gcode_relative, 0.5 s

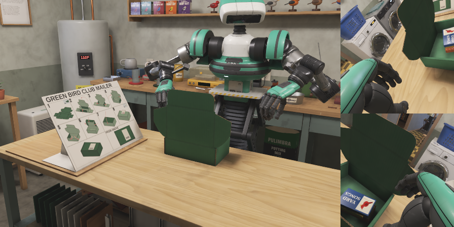R 492 -138 176, 9 32 -94, 96 21 16, 69, tips 15 5 124, 21 88 126, 4 88 125, -12 89 122, -27 87 110. L 530 288 216, 2 -12 -99, -71 70 -10, 36, tips 15 -21 124, 21 -72 125, 4 -73 126, -12 -73 121, -28 -75 110. Base. Camera 1617 479 522, -84 -47 -28, -49 87 0

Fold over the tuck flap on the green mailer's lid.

T1 G91 G1 X14.0 Y-20.0 Z0.5 A5.2 B3.8 C-6.5 S68.3
T2 G91 G1 X19.7 Y-81.7 Z57.4 A-12.3 B7.3 C25.2 S36.1
